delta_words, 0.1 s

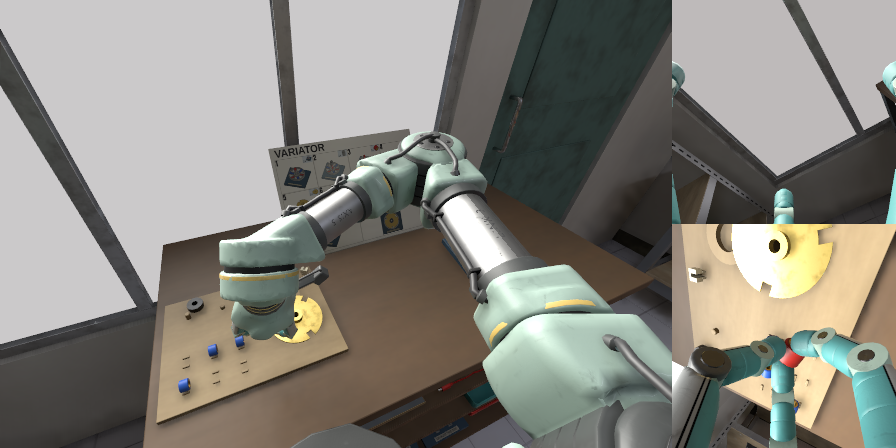R -118 435 310, -16 92 36, 1 37 -93, 9, tips 0 -7 146, 13 7 146, -13 7 146. L -523 133 43, -31 7 95, 95 5 31, 142, tips 0 82 147, 71 -41 147, -71 -41 147. Base. Head -30 36. Camera 546, 0 59 81, 100 0 0

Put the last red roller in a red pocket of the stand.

R right 46 up 11 away 22 tipnear 4 cw 17 tipleft 6 close 9t500504498i493497497m507497497 L right 0 tipaway 0 B500500500 E500500
